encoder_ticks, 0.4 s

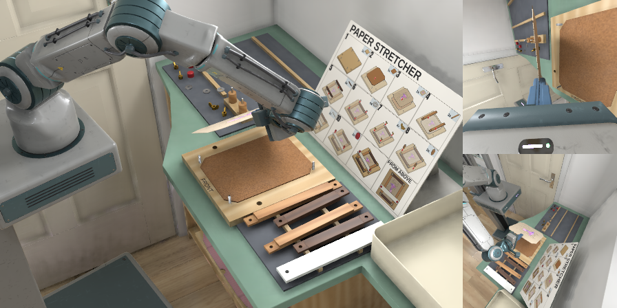R joints 69 54 28 86 20 81 -45, 456 -273 187, 11 81 -57, -8 -56 -82, 0. Torso joints 577. Base. Camera -226 -1227 1065, 41 65 -64, 81 -58 -7
2827,2661,2364,3022,2275,2974,1531,0,577,0,0,2048

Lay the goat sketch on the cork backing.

2831,2729,2340,2928,2248,3017,1513,0,577,0,0,2048
